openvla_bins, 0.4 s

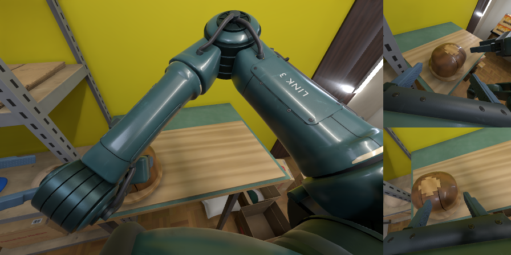R -152 93 370, -11 8 99, 99 -9 12, 73. L -360 107 315, 59 -4 81, 74 43 -52, 110. Base. Head -22 40. Camera 516, 0 -76 -65

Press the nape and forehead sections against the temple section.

189 112 123 128 128 128 170 128 128 128 128 128 128 255 128 128 128 128 128
